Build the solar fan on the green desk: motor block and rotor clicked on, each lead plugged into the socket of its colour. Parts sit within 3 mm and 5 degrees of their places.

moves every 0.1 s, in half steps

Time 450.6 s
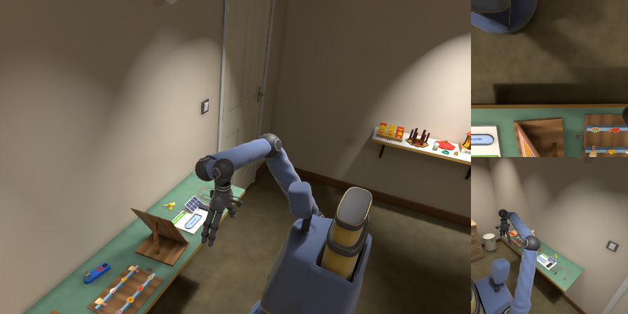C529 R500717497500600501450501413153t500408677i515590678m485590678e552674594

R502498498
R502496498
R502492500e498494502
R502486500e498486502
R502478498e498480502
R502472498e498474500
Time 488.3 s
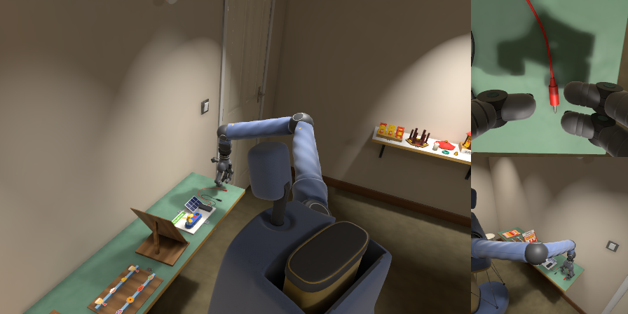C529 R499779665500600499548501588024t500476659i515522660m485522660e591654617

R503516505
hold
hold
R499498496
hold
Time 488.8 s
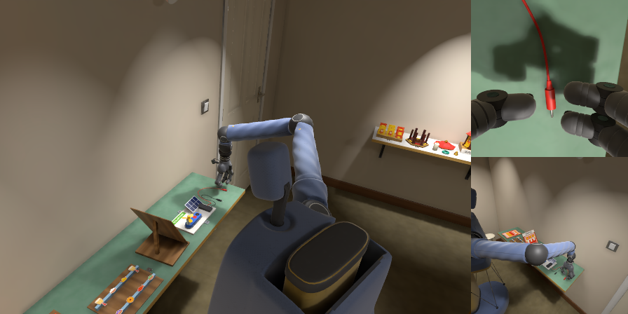C529 R500781665500600500548500588024t500476659i515522660m485522660e591655617

hold
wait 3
R501512496502498500500
R501526496502494500500
R503538495
R503538497500496500500e496536509
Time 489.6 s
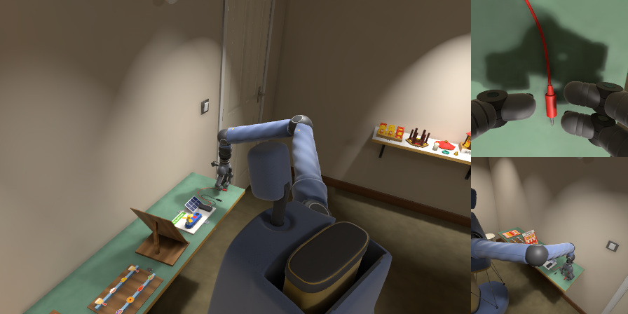C529 R500785665500600500545500589024t500476659i515522660m485522660e591658618

R503530497e500542510
R502520498e500536508
R500508498e499524506
hold
hold
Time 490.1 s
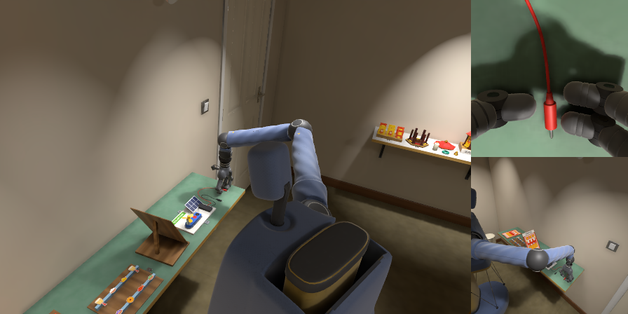C529 R500791665500600500544500590023t500477658i515522660m485522660e591664619

hold
Rt500503501i500497501m500497501
R500500500i500496501m500496501
Rt500503500i500495500m500496500
R500500500t500504500i500495500m500495500
Ri500495500m500495500
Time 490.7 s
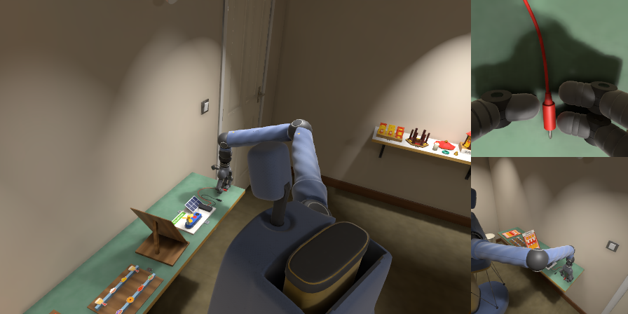C529 R500791666500600500544500590014t500480658i515517660m485517660e591664619

Rt500503500i500495500
Rt500503500i500495500m500496500
Rt500504500i500496500m500496500
Rt500504500i500496500m500496500
Rt500499500i500500501m500500501
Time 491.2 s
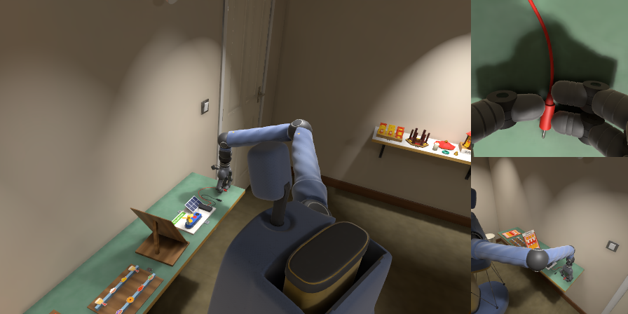C529 R500791666500600500544500590005t500484658i515511660m485513660e591664619

Rt500507496i500494497m500494497
Rt500515491i500488493m500488493
Rt500520487i500483490m500483490
Rm500484491
Rt500517489i500485491m500485492
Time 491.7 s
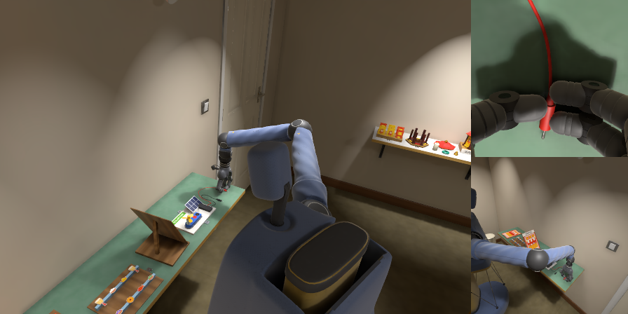C529 R500791666500600500544500590001t500486657i515509659m485511659e591664619

hold
R500494498t500518488i500484491
R500476498m500484491
R498450498500504500500t500518489m500485492
R497420495500530500500t500515491i500487493m500487493
R498406491500562498500t500514492i500488494m500488494
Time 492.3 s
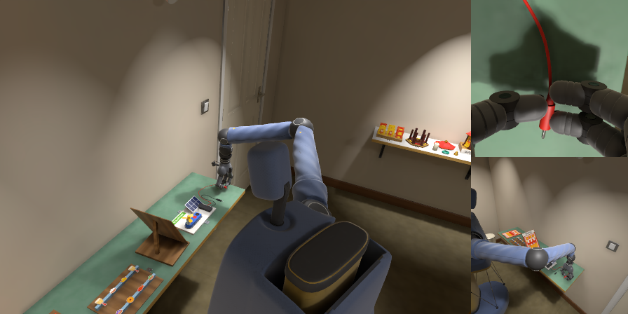C529 R500783666500600500552500586001t500487658i515509660m485511660e593660619

R497408485500584498500t500515491i500487493m500487493
R493420478500594500500t500513492i500488493m500488494e507486495
R491436469498596500500t500511494i500490494m500490495e503490497
R488448462498594500500t500509495i500492495m500492496e500496498
R486462454498592500500t500507497i500494497m500494497e498504502
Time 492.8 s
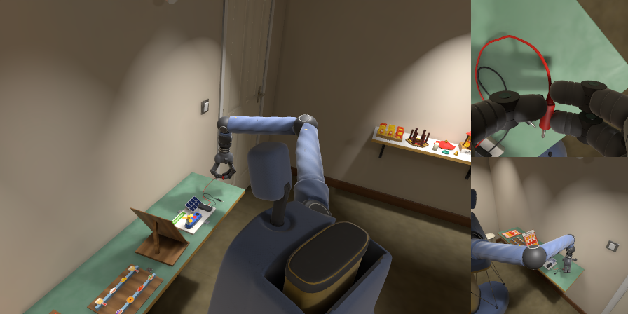C529 R498764660500600501598500522002t500486658i515509660m485511660e597656617

R484474451500590500500t500504498i500496498m500495498e500506502
R484482451500588500500t500503499m500497499
R484486453498588500500
R486490454498586500500
R486494454498584500500t500504498m500496498e495510503
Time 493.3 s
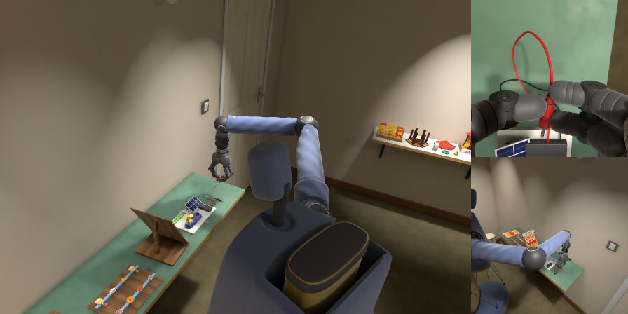C529 R494760648500600501584500446002t500486659i515509660m485511661e598658617

R486496454500584500500e496502501
R485498456500582500500e488484497
R485496456498584500500e490486498
R484496455498586500500e489502502
R484498453497588493500t500505497i500495498m500495498e467492501
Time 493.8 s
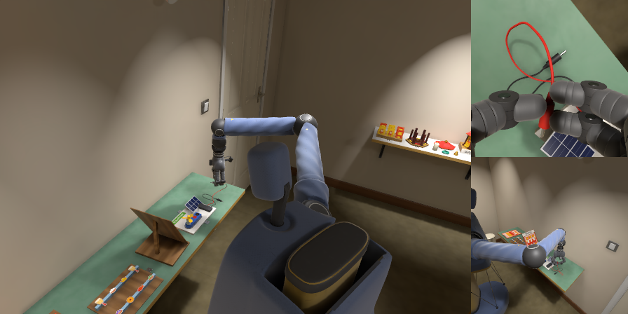C529 R491760637500600501523501403002t500486659i515509660m485511661e596656617

R484498455497588485500e441474497
R481496457493590476500t500506496i500495497m500495497e411470496
R481498457485590466500e383462490
R481498459474588461500t500507496i500494497m500494497e365452480
R481498459464588459500e366458474
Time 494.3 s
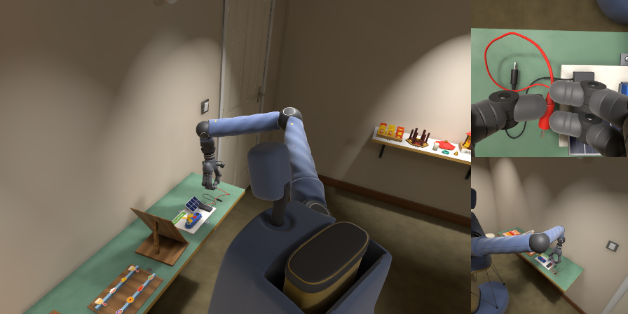C529 R487760626519597484446497416002t500486659i515509661m485511660e572646614

R485500460455586463500t500508495i500493496m500493496e388486481
R488500462447586470500e421516494
R491502467448580478500t500509495m500492496e468534507
R495502470451568489500e516542518
R495500470456558496500t500510494i500492495e564552527
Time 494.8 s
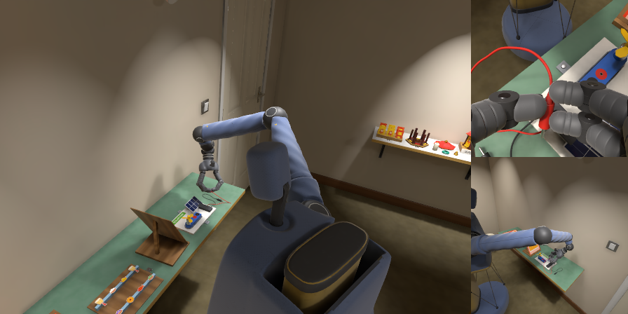C529 R483760615511574433403492476002t500486659i515509661m485511660e560647613

R498500471459554499500e601578535
R498502473465546502500t500511494i500491495m500491495e629602538
R499502477472540508500
R499502479473538508500t500512493i500490494m500490495
R500502482473540508500e643626504
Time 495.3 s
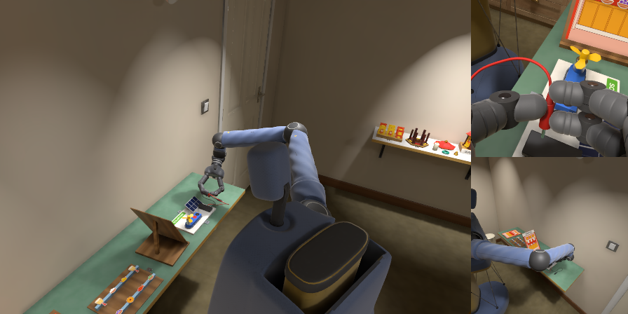C529 R481761608481551416402491517001t500486659i515509661m485511660e590672621

R499502479475540511500e648616491
R497500477478540514500t500513492i500489494m500489494e648610478
R497502477480542516500e647606468
R495502478480542516500t500514491i500488493m500488493e632592460
R495502476480542516500e620576458
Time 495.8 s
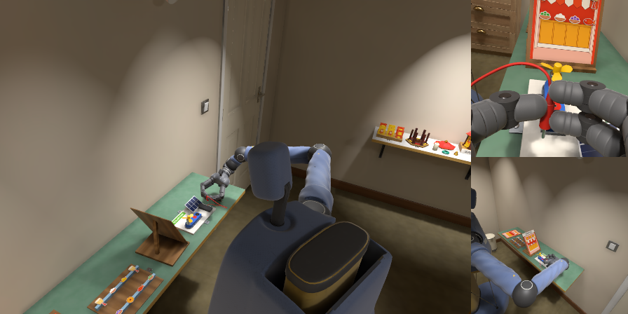C529 R479762603450532420414489550001t500486659i515508661m485511660e624696616

R492504473481544518500e606556458
R488504471483546519500t500516490i500487492m500487493e596550456
R487504468485548521500e584544457
R485510468485548521500m500486492e570548461
R477514466487554522500t500517489i500486491m500485492
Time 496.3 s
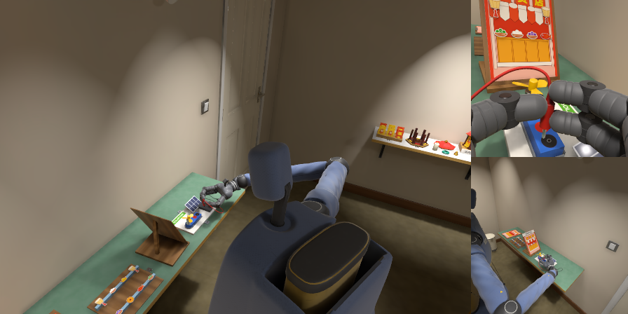C529 R474764596420512441440488579001t500486659i515508661m485511660e646708607

R464522461489558522500
R462524467494544517500
R466520478t500518488i500485491m500484491
R477510491499508504500i500484490
Rt500516490i500486492m500485492
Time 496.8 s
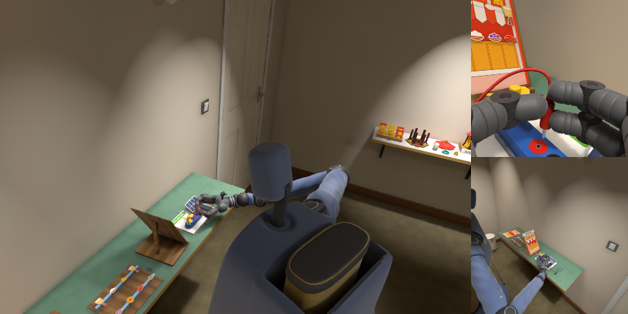C529 R466769590406500466466489593001t500487659i515508661m485511661e647717605

R500498498i500487492m500486492
hold
hold
R499502496
R499508494498500498500
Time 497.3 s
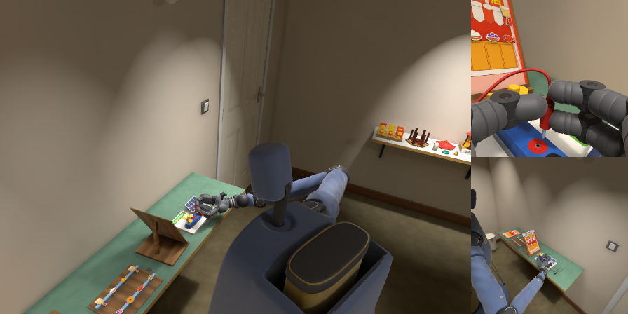C529 R466769590406499466467489594001t500486659i515508661m485511661e647718605

R499512494497500497500
R499514494497500497500
R497512495
R495508495
R493506496
